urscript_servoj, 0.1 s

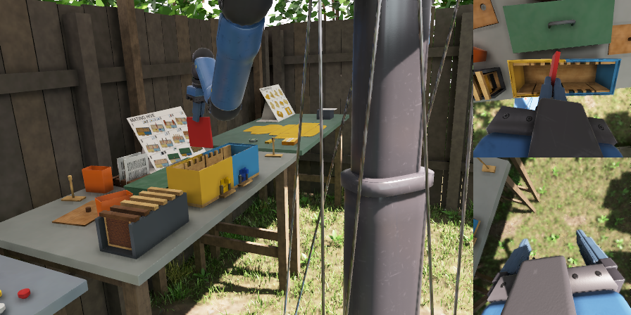R joints 35 7 133 9 -109 -12, 449 -433 304, 50 -17 -85, -31 -95 0, 94. L joints -4 40 81 -8 -109 29, 680 206 297, 22 12 -97, 48 -88 0, 7. Torso joints 786. Base. Camera -736 522 505, 92 -30 -25, -32 -94 -6
servoj([0.6113, 0.1210, 2.3203, 0.1605, -1.8974, -0.2029]) # right
rq_move(0) # right
servoj([-0.0669, 0.7019, 1.4220, -0.1454, -1.9036, 0.5056]) # left
rq_move(236) # left
set_torso([0.786])
set_base([0.000, 0.000, 0.0000])

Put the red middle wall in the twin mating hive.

servoj([0.6130, 0.1210, 2.3199, 0.1630, -1.8973, -0.2032]) # right
servoj([-0.1544, 0.7415, 1.3211, -0.1844, -1.8815, 0.7143]) # left
rq_move(255) # left
